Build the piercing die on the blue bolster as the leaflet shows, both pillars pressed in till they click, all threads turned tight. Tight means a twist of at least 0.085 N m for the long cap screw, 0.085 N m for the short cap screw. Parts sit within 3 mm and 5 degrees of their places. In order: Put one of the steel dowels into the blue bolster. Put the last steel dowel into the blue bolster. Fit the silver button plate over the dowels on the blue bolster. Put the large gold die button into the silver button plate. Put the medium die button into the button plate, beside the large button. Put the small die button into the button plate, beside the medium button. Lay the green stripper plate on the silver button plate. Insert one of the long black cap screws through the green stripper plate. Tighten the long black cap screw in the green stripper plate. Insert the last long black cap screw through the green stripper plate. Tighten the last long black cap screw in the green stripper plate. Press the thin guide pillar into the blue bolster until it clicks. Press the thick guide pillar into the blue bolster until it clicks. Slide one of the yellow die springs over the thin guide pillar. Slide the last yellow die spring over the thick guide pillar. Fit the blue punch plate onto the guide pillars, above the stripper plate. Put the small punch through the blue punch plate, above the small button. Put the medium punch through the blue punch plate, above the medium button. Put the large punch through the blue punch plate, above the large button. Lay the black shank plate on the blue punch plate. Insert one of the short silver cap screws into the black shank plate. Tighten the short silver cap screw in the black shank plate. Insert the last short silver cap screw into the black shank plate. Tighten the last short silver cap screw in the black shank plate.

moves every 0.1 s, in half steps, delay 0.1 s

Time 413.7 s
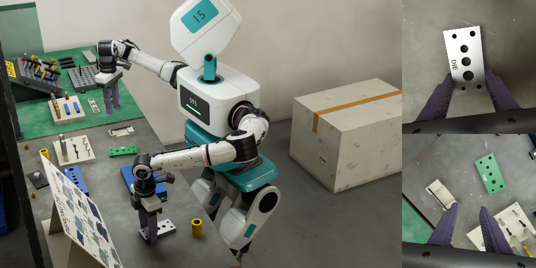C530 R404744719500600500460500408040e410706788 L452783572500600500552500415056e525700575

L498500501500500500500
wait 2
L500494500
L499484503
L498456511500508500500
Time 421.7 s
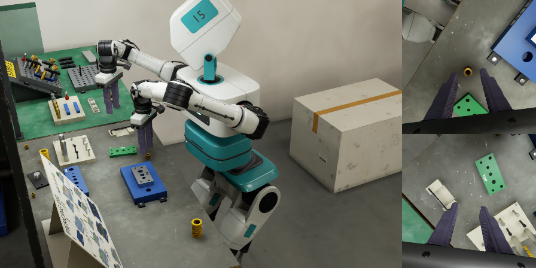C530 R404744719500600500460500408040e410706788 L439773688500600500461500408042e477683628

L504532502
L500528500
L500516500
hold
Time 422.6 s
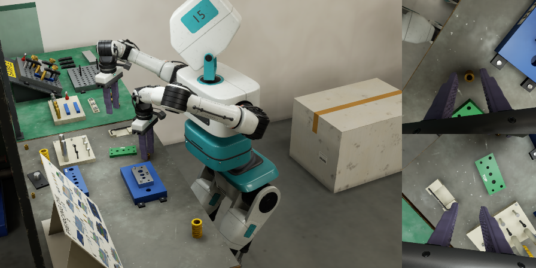C530 R404744719500600500460500408040e410706788 L440780689500600500461500408036e475686628

hold
hold
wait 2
L500494500
L498484497
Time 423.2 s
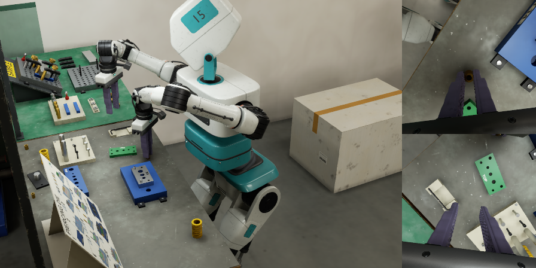C530 R404744719500600500460500408040e410706788 L440780689500600500461500408016e475686628

L499460484
L499440467e526472470
L496442437e535472452
L495454414
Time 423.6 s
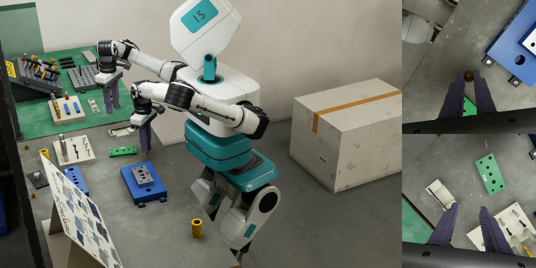C530 R404744719500600500460500408040e410706788 L440770684500600500461500408016e478683624

L495466400
L495474397
L495484397e542502438
L494492402e541504446
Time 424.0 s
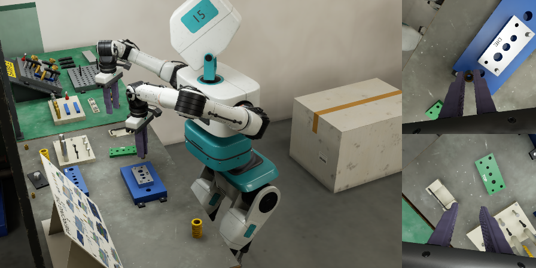C530 R404744719500600500460500408040e410706788 L438763662500600500461500408016e487681609

L497510427e527510462
L498524458
L498520482
hold
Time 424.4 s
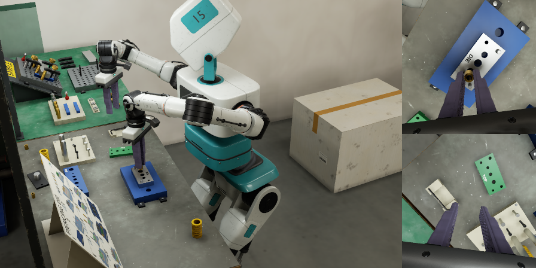C530 R404744719500600500460500408040e410707788 L438766648500600500461500408016e493683600

L500500500
hold
L500500500
L500504500
L500508500
hold
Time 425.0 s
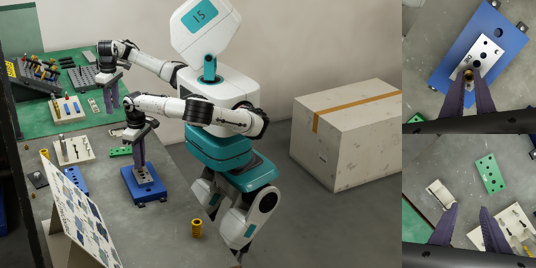C530 R404744719500600500460500408040e410706788 L438766648500600500461500408016e493684600

hold
hold
L499500498
L497502499
L499504498
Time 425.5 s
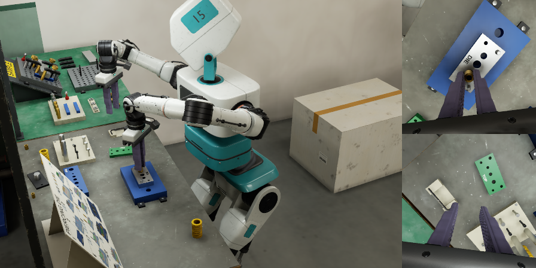C530 R404744719500600500460500408040e410706788 L438767648500600500461500408016e493684600

L500508500
hold
hold
hold
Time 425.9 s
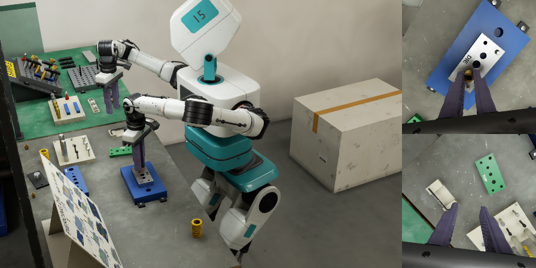C530 R404744719500600500460500408040e410706788 L437768648500600499461499408016e492685600

L500500500
L500496500
L501496502
L501498502499502498500
hold
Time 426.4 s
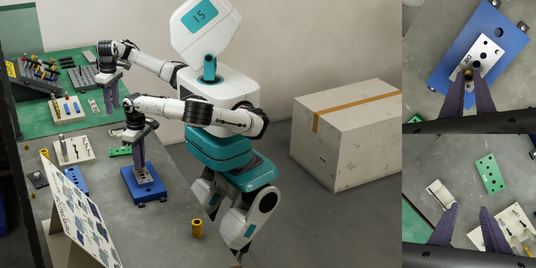C530 R404744719500600500460500408040e410706788 L438767648500600500461500408016e493685600

L500502500499500498500
L500506500
L500506500
L500504500
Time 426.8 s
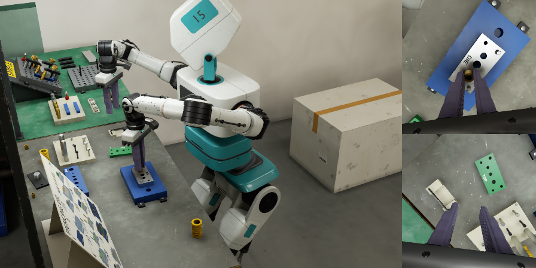C530 R404744719500600500460500408040e410706788 L438768648501600499460499408016e492685600

hold
hold
L500500500
L500496500
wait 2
L498500501
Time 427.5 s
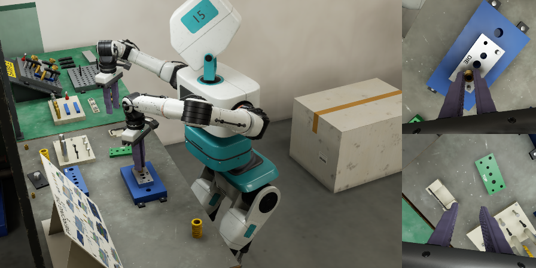C530 R404744719500600500460500408040e410706788 L438767648501600499460499408016e492685600

L498502501
L500506500
L500506500
hold
hold
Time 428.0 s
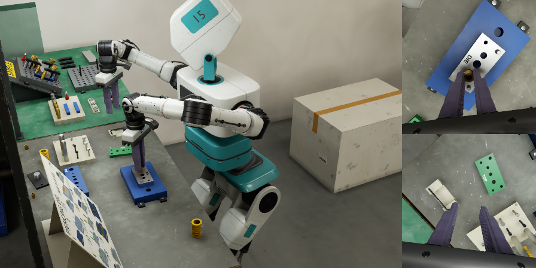C530 R404744719500600500460500408040e410706788 L437768648501600499460499408016e492685600

L500500500
L500496500
L502496499
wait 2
L499502498
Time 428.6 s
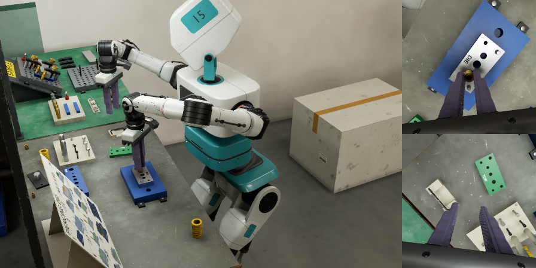C530 R404744719500600500460500408040e410706788 L438767648501600499460499408016e492685600

L499506498
L500508500
hold
hold
L501500502
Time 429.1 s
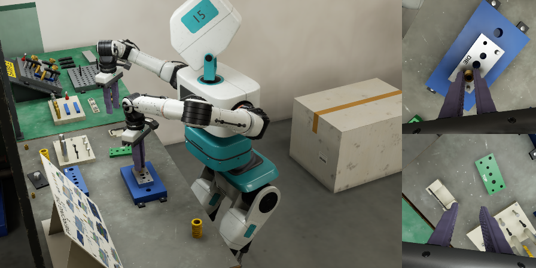C530 R404744719500600500460500408040e410706788 L437768648501600499460499408016e492685600

L501496502
hold
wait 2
L500502500
L500506500
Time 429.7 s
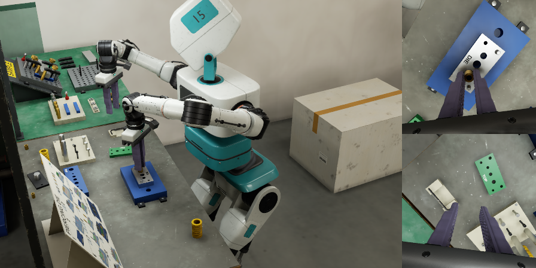C530 R404744719500600500460500408040e410706788 L438767648501600499460499408016e492685600

L500508500
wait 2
L500502500
Le501494502
L498500501
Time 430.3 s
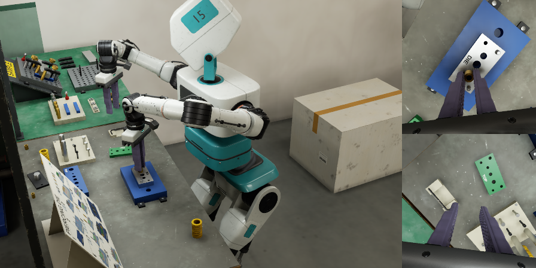C530 R404744719500600500460500408040e410706788 L438768648501600499460499408016e492685600

hold
L497502499
hold
L500502500
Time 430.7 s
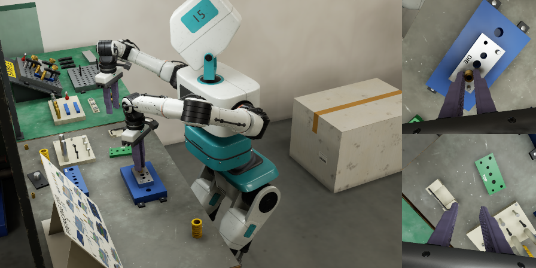C530 R404744719500600500460500408040e410706788 L437768648502600499460499408016e491684601

L500502500
hold
hold
hold
L500510500
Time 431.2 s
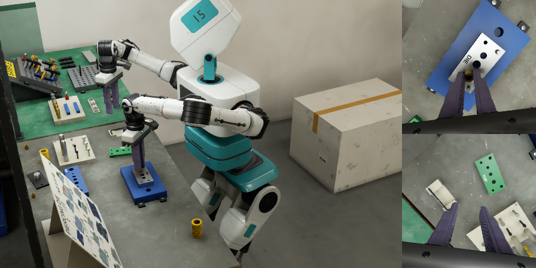C530 R404744719500600500460500408040e410706788 L437768648501600499460499408016e491685600

L500516500
L500512500
hold
hold
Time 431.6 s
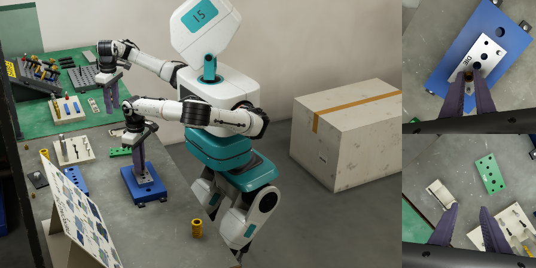C530 R404744719500600500460500408040e410706788 L437770648501600499460499408016e491686600

L500500500500500500511
hold
hold
hold
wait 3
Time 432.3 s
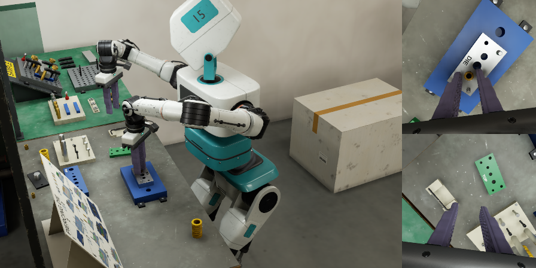C530 R404744719500600500460500408040e410706788 L437771648501600499460499408027e491686600

hold
L500496500
L502490499500500500512
L515478483
L531466464
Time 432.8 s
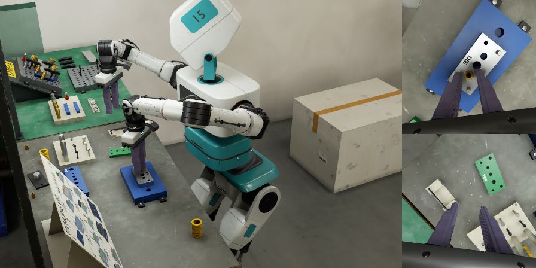C530 R404744719500600500460500408040e410706788 L438769648501600499460499408027e491685600

L547466444e565484456
L558470432e579488449
L564474427500500500500e586496449
L566476426e590502451
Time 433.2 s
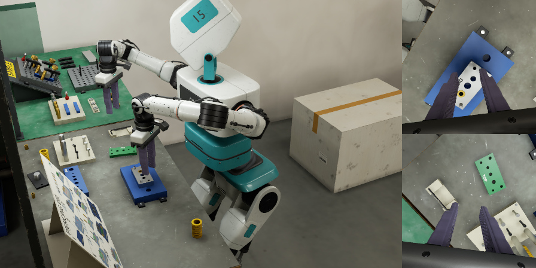C530 R404744719500600500460500408040e410706788 L449762635501600499460499408039e504683591

L565476425e589508457
L563474426e591512463
L563474426e594514468
L565474425
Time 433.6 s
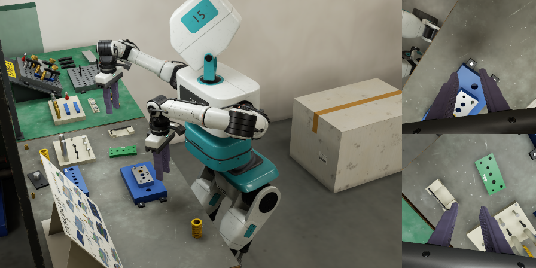C530 R404744719500600500460500408040e410706788 L463756619500600499460499408039e525684581

L565474425499500498500
L565476425
L565474425500500500500
L565474425e577532496
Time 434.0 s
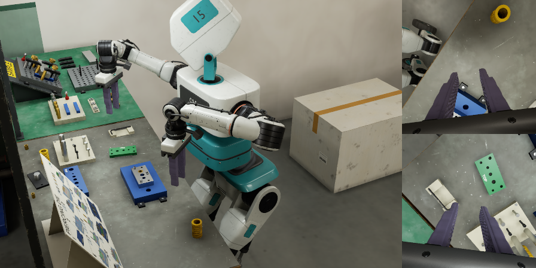C530 R404744719500600500460500408040e410706788 L477751603500600500460500408039e545691576

L562474424e569528502
L560476428
L548480443
L532486459
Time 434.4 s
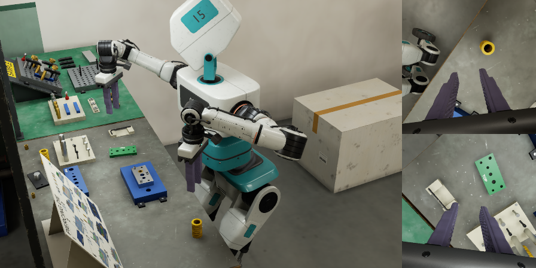C530 R404744719500600500460500408040e410706788 L490746587499600500460500408039e561699576

L517492479
hold
hold
L499500498
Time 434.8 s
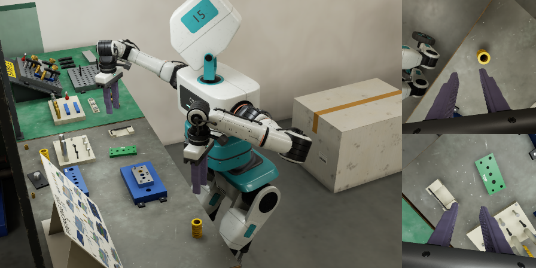C530 R404744719500600500460500408040e410706788 L493744584499600500460500408039e564701576

B500500501
B501500510
B503500526
L502500499 B505500543
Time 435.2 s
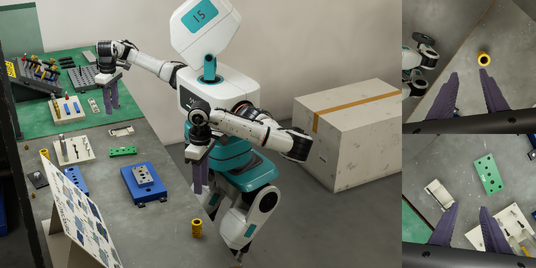C530 R403744717500600500462500407040e409706787 L496744583500600500462500407039e565701577

R501500497 B507500555
R501500497 L503500501 B507501561
B507501561
B506500555
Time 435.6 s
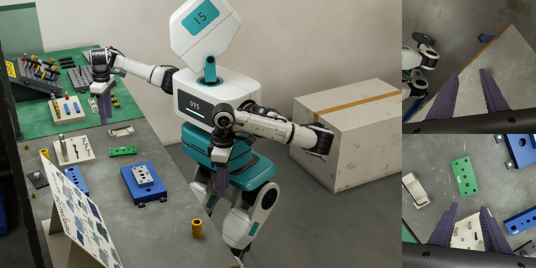C530 R401744695500600500478500402040e395706767 L515744579500600500478500402039e583701584

B505500542
L497500499 B503500525
hold
R499500503 L498500501
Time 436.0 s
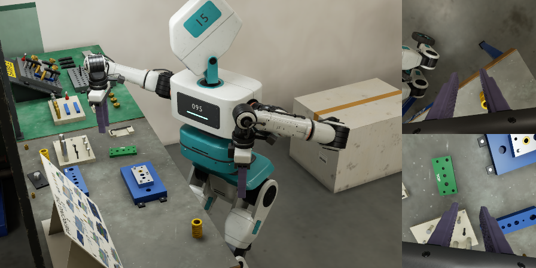C530 R401744681500600500489500401040e386706749 L527744578500600500489500401039e596702592

hold
hold
hold
R477502508501502502500
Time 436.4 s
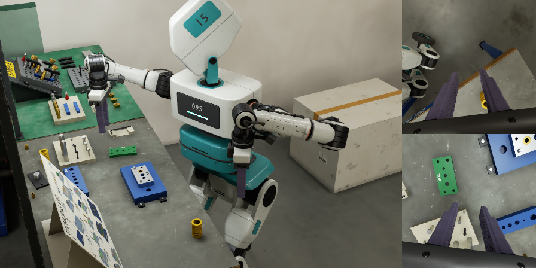C530 R401744682500600500489500401040e386706749 L526744578500600500489500401039e596701592

R451506516499504503500
R424510523501508504500
R406510530502510506500
R397510533503510508500
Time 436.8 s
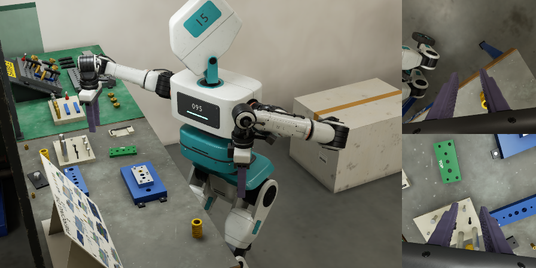C530 R389745686497600500484500401040e387709753 L526744578500600500489500401039e596701592

R394512533501510509500
R394512533501510509500
R397512533501510509500
R397510533501510509500
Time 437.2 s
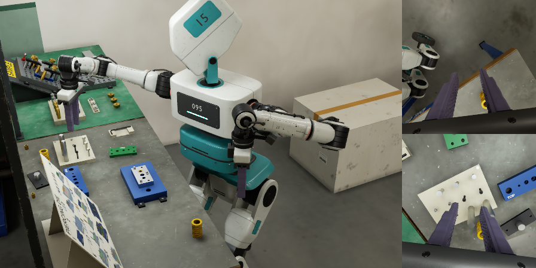C530 R366748693493600502477500403040e388712757 L526744578500600500489500401039e596701592

R394510533501510509500e501498502
R394512533503510508500e499496496
R396510532504510509500e497496488
R396510532504510509500
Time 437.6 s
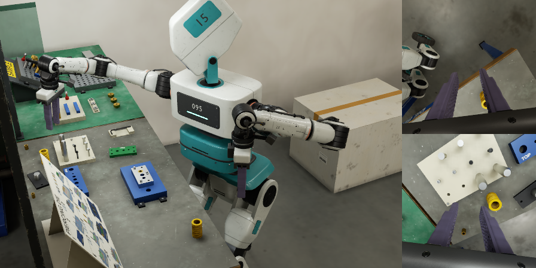C530 R344750700489599503470500405040e388712757 L526744578500600500489500401039e596701592

R394512533502510511500
R398522531501508509500
R405536528503508508500
R425562522503508508500
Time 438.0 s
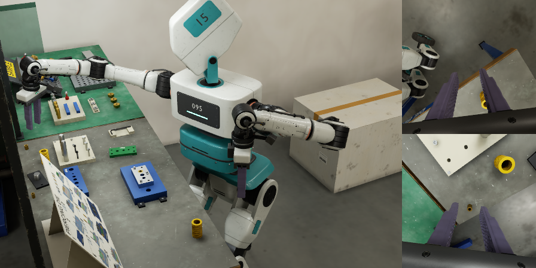C530 R322754708485599506463500407040e386712751 L526744578500600500489500401039e596701592

R449580513
R471574507501502504500
R488554501
R497528499
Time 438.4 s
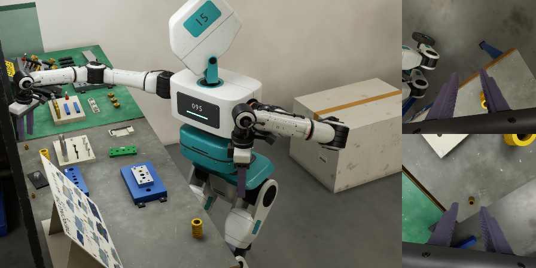C530 R312769711483598508460500408040e385715748 L526744578500600500489500401039e596701592

R499510498
hold
hold
R496514498
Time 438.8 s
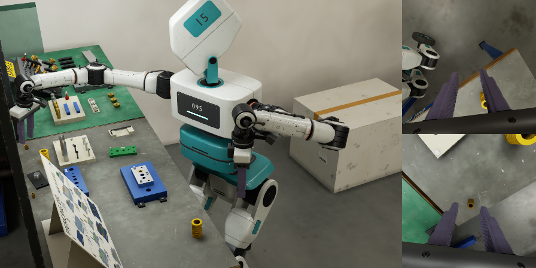C530 R312772710482598508460500408040e385717748 L526744578500600500489500401039e596701592

R493528497
R493534497
R497530499
R499518498
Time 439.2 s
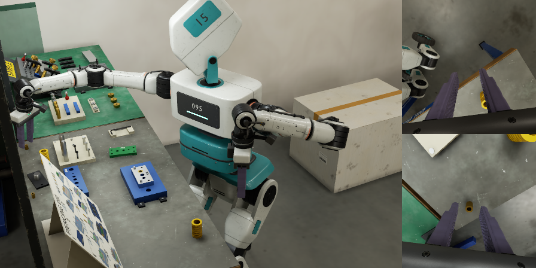C530 R311777710482598508460500408040e385718747 L526744578500600500489500401039e596701592

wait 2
R500498500500500500460
hold
R500500500
hold
